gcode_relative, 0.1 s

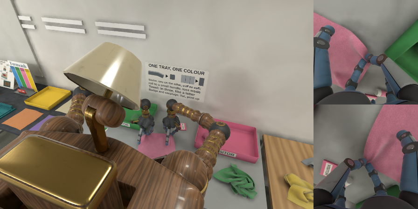R 760 -17 859, 1 -1 -100, -5 100 -1, 1, tips 0 -10 180, 115 0 177, 1 11 180, -122 0 175. L 696 164 858, 0 0 -100, 12 99 0, 2, tips 0 10 180, 116 0 177, 0 -11 180, -116 0 177. Base. Camera -243 -282 1908, 75 29 -60, 35 -94 -1

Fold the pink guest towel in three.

T1 G91 G1 X-3.5 Y-2.1 Z5.9 A0.0 B0.0 C0.0 S0.0
T1 M100 (ring) 0.9 0.0 0.4
T2 G91 G1 X-2.3 Y-0.4 Z6.2 A0.0 B0.0 C0.0 S0.0
